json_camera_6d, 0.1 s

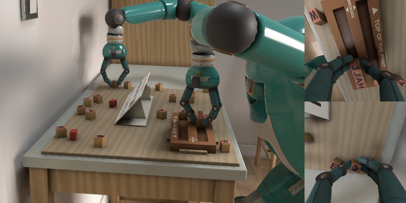R -144 -78 1490, -3 96 27, -100 -1 -10, 17, tips 0 -18 146, 12 15 146, -12 18 147. L 130 46 1058, -1 96 27, -92 -11 37, 17, tips 0 19 146, 12 -14 146, -12 -17 147. Base. Camera 382, 3 -96 -28
{"right": {"position": [-0.144, -0.078, 1.490], "rotation": [0.094, 0.276, -0.957, -0.995, -0.005, -0.099], "gripper": 0.017, "thumb": [0.000, -0.018, 0.146], "index": [0.012, 0.015, 0.146], "middle": [-0.012, 0.018, 0.147]}, "left": {"position": [0.130, 0.046, 1.058], "rotation": [-0.385, 0.244, -0.890, -0.923, -0.114, 0.368], "gripper": 0.017, "thumb": [0.000, 0.019, 0.146], "index": [0.012, -0.014, 0.146], "middle": [-0.012, -0.017, 0.147]}, "base": [0.000, 0.000, 0.000]}

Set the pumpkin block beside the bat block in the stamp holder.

{"right": {"position": [-0.144, -0.086, 1.487], "rotation": [0.094, 0.276, -0.957, -0.995, -0.005, -0.099], "gripper": 0.003, "thumb": [0.000, -0.014, 0.145], "index": [0.012, 0.015, 0.146], "middle": [-0.012, 0.014, 0.146]}, "left": {"position": [0.132, 0.046, 1.061], "rotation": [-0.384, 0.240, -0.892, -0.923, -0.125, 0.364], "gripper": 0.002, "thumb": [0.000, 0.017, 0.145], "index": [0.012, -0.014, 0.146], "middle": [-0.012, -0.011, 0.145]}, "base": [0.000, 0.000, 0.000]}
